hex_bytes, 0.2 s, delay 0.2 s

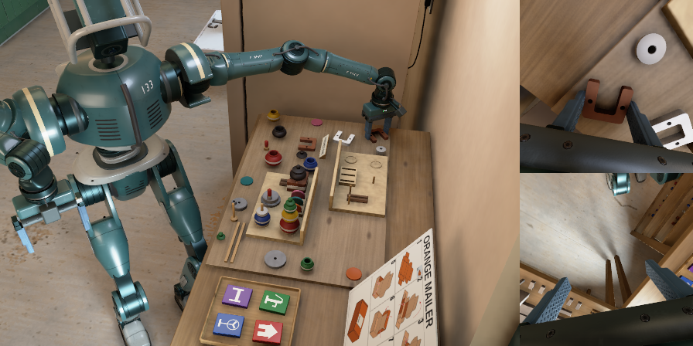R -450 827 775, 0 100 0, 85 0 53, 110. L 376 1061 1444, 0 100 0, -93 0 -36, 59. Base. Camera 1088, -1 65 76, 100 2 0

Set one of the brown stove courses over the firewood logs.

80080080080080080000090A90875280D8076EA81B800800800
